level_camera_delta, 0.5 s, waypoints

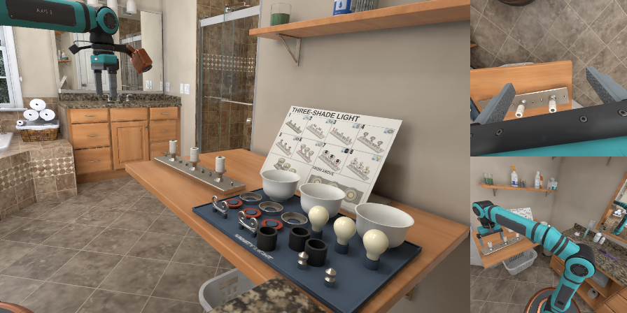R -440 63 998, 0 100 0, -70 0 71, 110. Base. Camera 1156, 1 26 97, 100 -5 0

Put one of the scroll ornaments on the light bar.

R501500500500500500500 B605453384
